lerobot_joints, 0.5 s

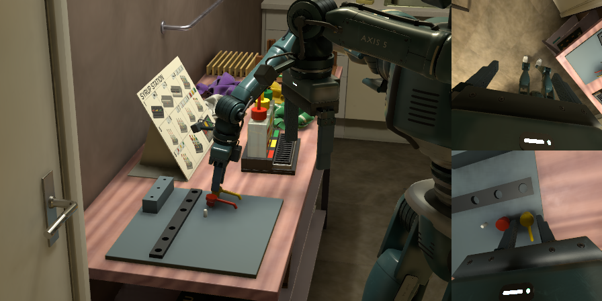R joints 57 85 -92 103 -111 52 58, 358 -482 58, 13 -9 -99, -53 -85 0, 40. L joints 126 43 -104 98 117 -98 53, 436 202 438, 0 0 -100, 0 -100 0, 110. Torso joints 461. Base. Camera 909 1178 884, -30 -87 -39, -95 33 0
{"right_j1.pos": 57.1, "right_j2.pos": 84.8, "right_j3.pos": -91.8, "right_j4.pos": 102.5, "right_j5.pos": -111.1, "right_j6.pos": 52.0, "right_j7.pos": 58.5, "right_grip.pos": 36, "left_j1.pos": 126.3, "left_j2.pos": 43.4, "left_j3.pos": -103.7, "left_j4.pos": 97.8, "left_j5.pos": 117.3, "left_j6.pos": -98.3, "left_j7.pos": 53.2, "left_grip.pos": 100, "t1.pos": 461.4, "forward.pos": 0.0, "left.pos": 0.0, "turn_left.pos": 0.0}

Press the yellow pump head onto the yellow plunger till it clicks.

{"right_j1.pos": 62.9, "right_j2.pos": 82.6, "right_j3.pos": -100.5, "right_j4.pos": 99.8, "right_j5.pos": -111.3, "right_j6.pos": 49.0, "right_j7.pos": 59.1, "right_grip.pos": 36, "left_j1.pos": 126.3, "left_j2.pos": 43.4, "left_j3.pos": -103.8, "left_j4.pos": 97.8, "left_j5.pos": 117.3, "left_j6.pos": -98.2, "left_j7.pos": 53.2, "left_grip.pos": 100, "t1.pos": 461.9, "forward.pos": 0.0, "left.pos": 0.0, "turn_left.pos": 0.0}
